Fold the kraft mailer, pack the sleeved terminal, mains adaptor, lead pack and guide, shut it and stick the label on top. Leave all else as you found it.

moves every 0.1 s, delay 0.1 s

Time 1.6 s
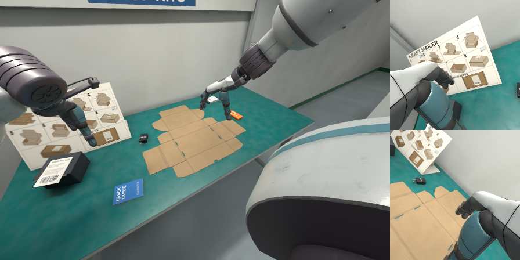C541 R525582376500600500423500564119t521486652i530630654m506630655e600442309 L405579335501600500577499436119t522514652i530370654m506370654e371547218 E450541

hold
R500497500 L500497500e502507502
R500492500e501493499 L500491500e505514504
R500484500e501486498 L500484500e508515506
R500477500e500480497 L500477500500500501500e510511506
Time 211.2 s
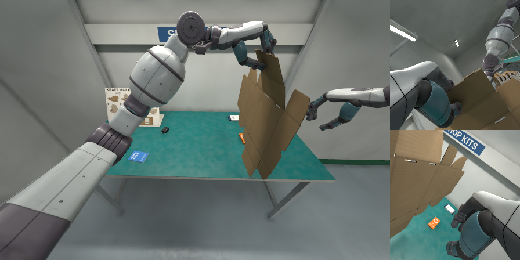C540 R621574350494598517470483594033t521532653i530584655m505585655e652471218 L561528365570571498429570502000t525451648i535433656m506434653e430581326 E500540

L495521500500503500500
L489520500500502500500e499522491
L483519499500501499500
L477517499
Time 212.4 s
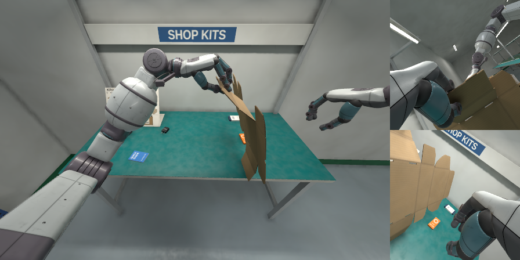C540 R621574350494598517470482594033t521532653i530584655m505585655e653471218 L529548365573568496432573505000t526451648i535433656m506434653e410601311 E500540

L459523502
L460525502
L462525501500501500500
L463527501t498487494m499496502
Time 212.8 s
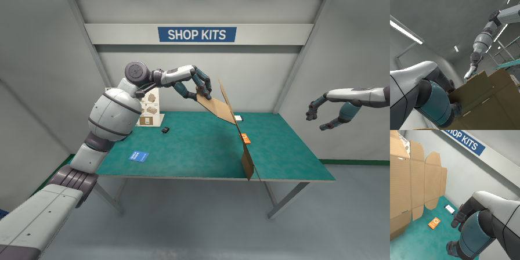C540 R621573350494598517470482594033t521532653i530584655m505585655e653471218 L511557366575567496434575504000t526452649i535432657m506434653e399607302 E500540

L464529502t496486494m498494503
L464530502500500500500t495486494m498493504
L464530502t496487495e482509478
L466532501t498488495m500502500
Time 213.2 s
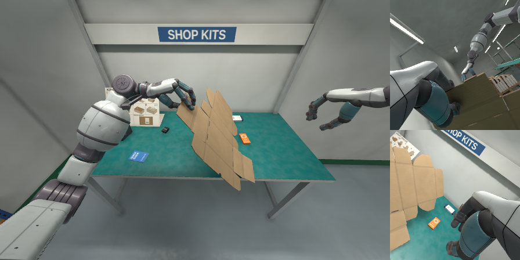C540 R621573350494598517470482594033t521532653i530584655m505585655e653471218 L496569366575566496434575504000t522449648i535434656m505428656e392613292 E500540

L468533501500501500500m501505497
L470535501
L470535501500500499500
L472537501t503490496
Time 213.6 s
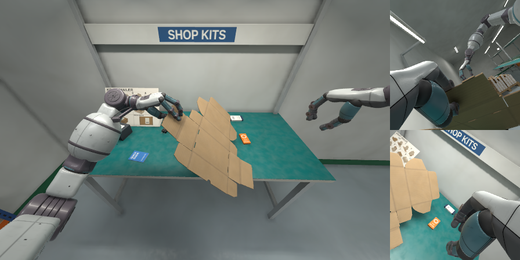C540 R621573350494598517470482594033t521532653i530584655m505585655e653471218 L482583367576565495435576504000t520448647i535433656m505428656e387618283 E500540

L473538501t505490496e492507483
L475538501500501500500t506490496e493505485
L476539501
L477539501m500503499
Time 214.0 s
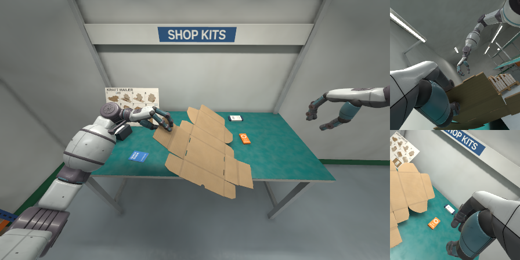C540 R621574350494598517470482594033t521532653i530584655m505585655e653471218 L469601367577563495437577504000t523449648i535433656m505429656e384623274 E500540

L479537501500500500500m500502499
L483534501500500499500
L487532500
L488530501500500500500
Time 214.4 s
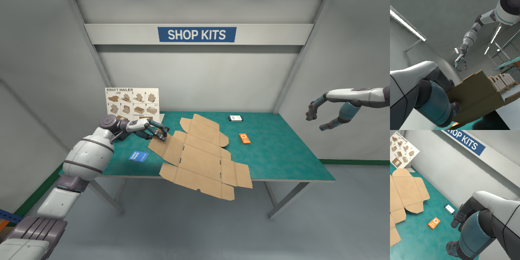C540 R621574350494598517470482594033t521532653i530584655m505585655e653471218 L462614367578562495438578504000t523449648i535432657m505429655e384626270 E500540

L488529501500500500500e499503496
L488530501e499502496
L488528500500500500500
L492517500
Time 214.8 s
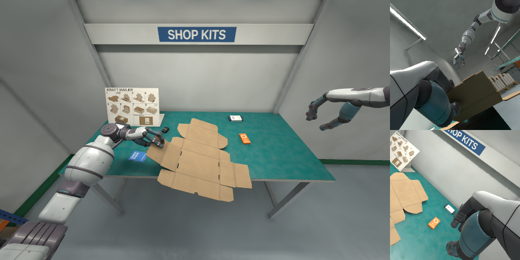C540 R621573350494598517470483594033t521532653i530584655m505585655e652471218 L456627367579562495439579504000t523449648i535432657m505429655e384627267 E500540

hold
hold
L501500500
hold
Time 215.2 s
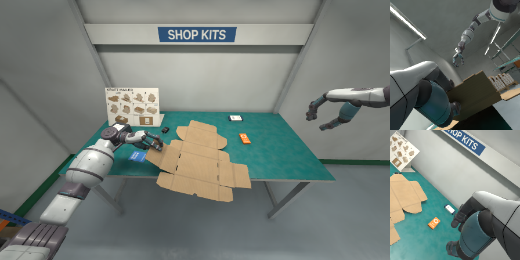C540 R621574350494598517470483594033t521532653i530584655m505585655e653471218 L454631367579561495439579504000t523449648i535432657m505429655e385628267 E500540

L500500500
hold
L499505499
L496515497500498500500
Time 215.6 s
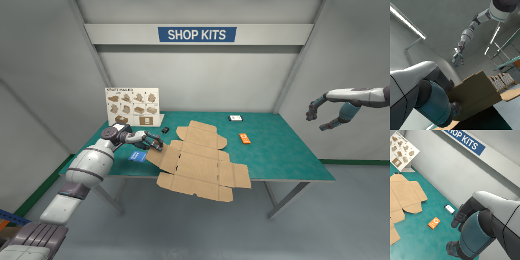C540 R621574350494598517470483594033t521532653i530584655m505585655e653471218 L455631367579562495439579504000t523449648i535432657m505429655e385628267 E500540

L495523495500497499500
L494525494500496499500
L496523495501497499500
L497521496500498499500
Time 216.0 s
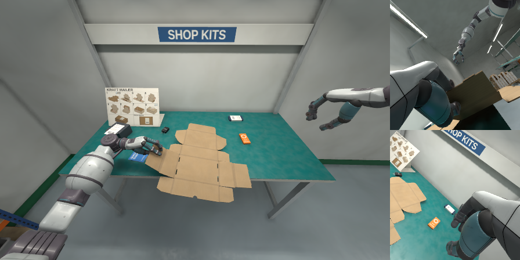C540 R621573350494598517470482594033t521532653i530584655m505585655e653471218 L452640366580561498439580501000t523449648i535432657m505429655e385631262 E500540

L499519497500498499500
L499518498e500504494
L499517497501498500500e500503494
L498516498e501503494
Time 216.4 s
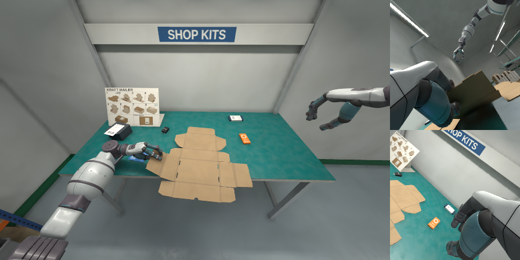C540 R621573350494598517470483594033t521532653i530584655m505585655e652471218 L452648364581559500441581500000t523449648i535432657m505429655e387634259 E500540

L499513498500499500500
L500508498500499500500
hold
L501500500
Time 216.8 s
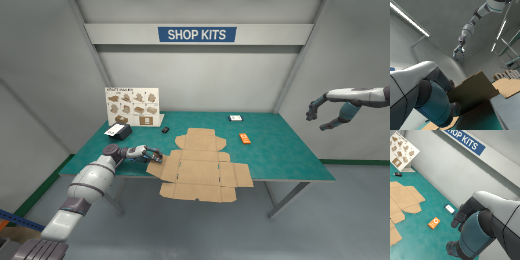C540 R621573350494598517470483594033t521532653i530584655m505585655e653471218 L451653364581559502441581499000t523449648i535432657m505429655e387635258 E500540

hold
hold
Lt500509501i501494502m500493500
Lt501514502i500494501
Lt503521504i499493501m501493499
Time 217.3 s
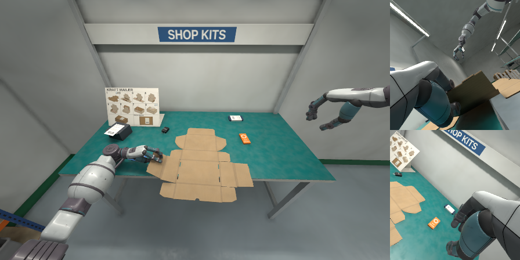C540 R621573350494598517470483594033t521532653i530584655m505585655e653471218 L452653364581559502441581499001t523451648i535431657m505428655e387635257 E500540

L500500500500500500500t503521503i498493501m501493499
Lt501521502i498493501m500493499
Lt497517500i499494500m500492500
Lt496500500i500494500m499491501
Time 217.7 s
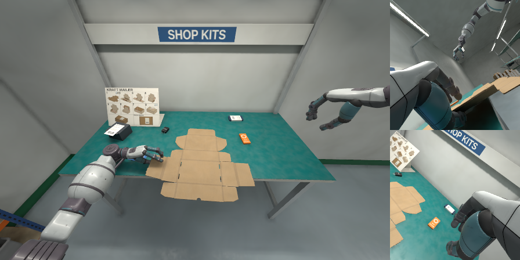C540 R621573350494598517470483594033t521532653i530584655m505585655e652471218 L452653364581559502441581499036t526476652i534422658m506418654e387635257 E500540

Lt497490499i501494500m500490501
Lt498486499i501493500m500490501
Lt499481498i501492500m500492500
Lt499481498i501491500
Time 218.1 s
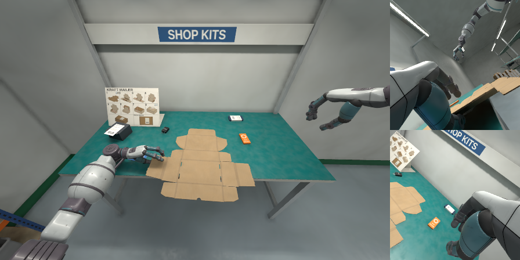C540 R621573350494598517470483594033t521532653i530584655m505585655e653471218 L452653364581559502441581499043t522474652i534414658m505406655e387635257 E500540

Lt500482497
Lt501491498
Lt502504499
L494499500t504511500
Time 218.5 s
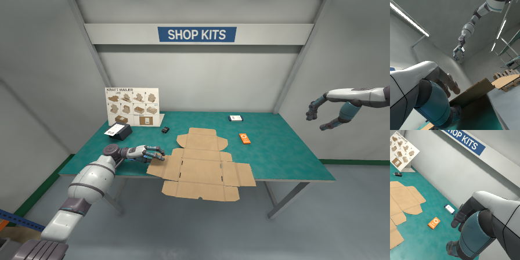C540 R621573350494598517470483594033t521532653i530584655m505585655e653471218 L452653364581559502441581499030t522454649i535406658m505402655e387635257 E500540

L485499500t505512501
L479498501t504515501
L478499501t501517502
L479498501t497507502
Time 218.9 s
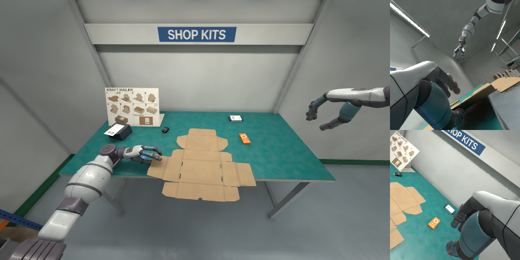C540 R621573350494598517470483594033t521532653i530584655m505585655e652471218 L446652364581559502441581499044t527468650i535406658m505402655e386634258 E500540

L479499500t495498501
L479495501t496495501i498498499
L478490501500500502500t498498501i497494499e487489502
L478482502500500504500t499501502i497494499m500499500e483485502
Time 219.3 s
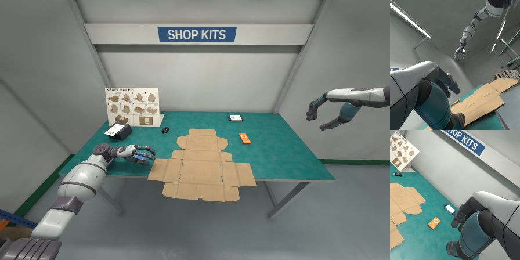C540 R621573350494598517470483594033t521532653i530584655m505585655e653471218 L438651364581559502441581499050t523473652i535405658m505402655e383632258 E500540

L479474502499500505500t499502501i497494499e481483502
L483464503499500508500i498497499e478481502
L486455503500500511500e475476502
L491463502500500509500i499500499m501500500
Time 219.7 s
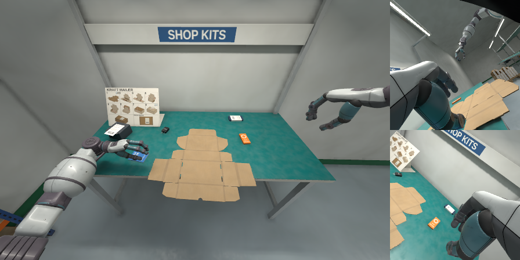C540 R621573350494598517470483594033t521532653i530584655m505585655e653471218 L429641365576565502435576498055t522475653i531398656m505401655e375625259 E500540

Li500501499
L500500499i500502499
Li500502499
hold
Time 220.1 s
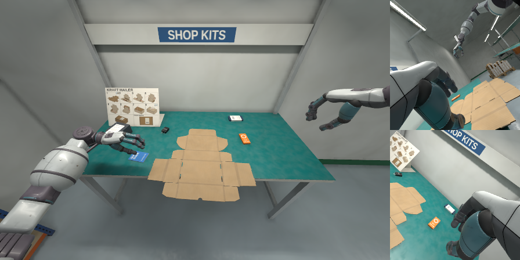C540 R621574350494598517470483594033t521532653i530584655m505585655e652471219 L426632366570571501429570498055t522475653i530399655m506401655e370620260 E500540

hold
E500503
E500516
E500531
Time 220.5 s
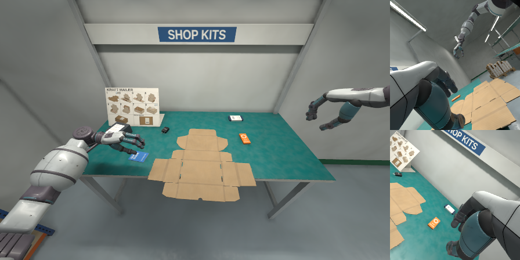C540 R621573350494598517470483594033t521532653i530584655m505585655e653471218 L426632366571571502429571498054t522475653i530401655m506401655e370620259 E500540

E500535
hold
hold
hold
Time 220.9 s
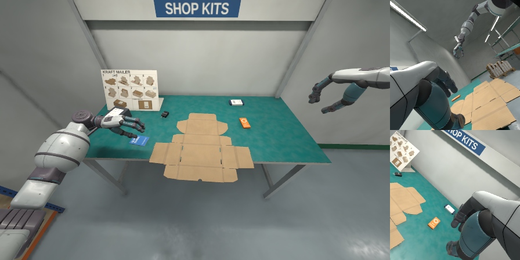C547 R621571351494598517470483594033t521532653i530584655m505585655e653469220 L426630367571571501429571498054t522475653i530401655m506401655e371617261 E500547

hold
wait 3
Lt502500500i500498500
Lt529485499i501485500m500489502
Lt557460486i503459492m500469503
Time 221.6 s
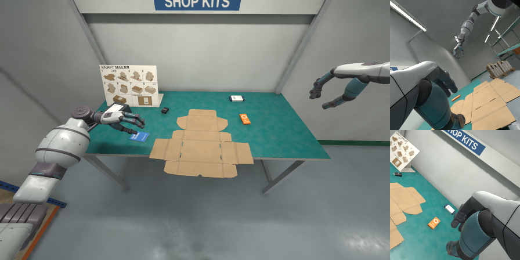C548 R621571351494598517470483594033t521532653i530584655m505585655e653468220 L426629367571571501429571498054t523475653i530399655m506400655e371617261 E500548

Lt562436466i506440478m500432487
Lt533424449i506446471m500428473
Lt494433451i504464474m500447471
Lt483459469m500477481
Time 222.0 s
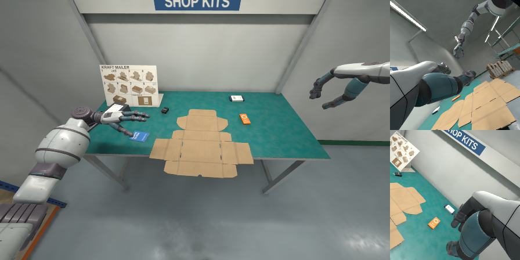C548 R621571351494598517470483594033t521532653i530584655m505585655e653468220 L426629367571571501429571498051t592401613i536335631m506325639e370617261 E500548

Lt491484486i501492492m500492491
Lt493494497
Rt503501500i500503500 Lt495498501
Rt529514499i501518501m500512503 Lt495498501
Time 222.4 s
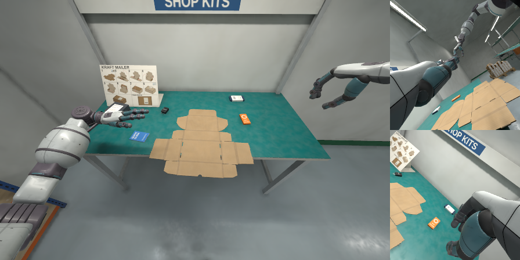C548 R621571351494598517470483594033t521532653i530584655m505585655e653468220 L426629367571571501429571498036t576373591i537323620m506311626e371617261 E500548

Rt556537486i504555493m500538506 Lt499500500
Rt560559466i507579473m500574493 Lt499499499
Rt533571449i507569465m501585472
Rt496563451i504534476m501558471
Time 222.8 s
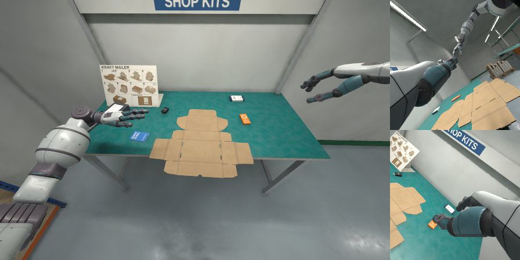C548 R621571351494598517470483594051t585576632i535653641m505643657e652468220 L426629367571571501429571498035t573372592i537323620m506311625e370617261 E500548

Rt485539469i501510490m501526481
Ri501505494m500511489 Lt501500500
Rt493504498m500507493
Rt496502500 Lt499500500
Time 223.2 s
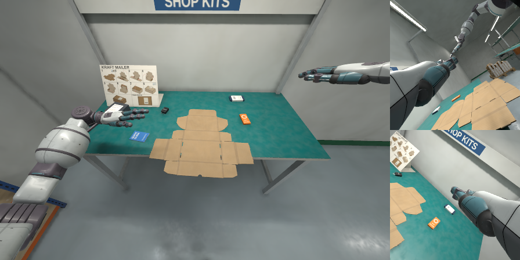C548 R621571351494598517470483594034t576627592i537675621m506687629e653468220 L426629367571571501429571498035t575372591i537323620m506311625e370617261 E500548

Ri500501499 Lt496499500
R502500501
R504499502 Lt494497500
R506499503501499500500t500500499 Lt497498500
